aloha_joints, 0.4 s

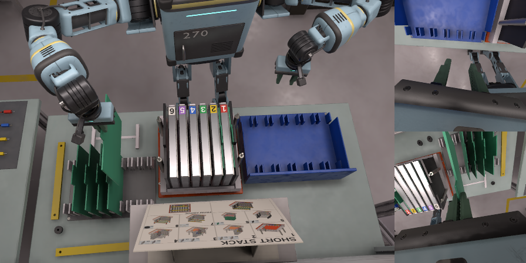R joints 141 54 -116 86 113 -101 34, 454 -390 1254, 0 0 -100, -10 -99 0, 3. L joints 129 62 -112 136 103 -83 55, 299 252 1100, 0 0 -100, -27 -96 -1, 39. Torso joints 514. Base. Camera 845 -177 2119, -36 7 -93, 16 99 1
[2.245, 1.074, -1.960, 2.376, 1.794, -1.457, 0.967, 0.35, 2.458, 0.949, -2.028, 1.498, 1.970, -1.762, 0.594, 0.03, 0.514, 0.000, 0.000, 0.000]

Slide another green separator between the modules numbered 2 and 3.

[2.243, 1.075, -1.961, 2.375, 1.793, -1.456, 0.965, 0.35, 2.522, 0.865, -1.978, 1.525, 2.063, -1.820, 0.721, 0.00, 0.514, 0.000, 0.000, 0.000]
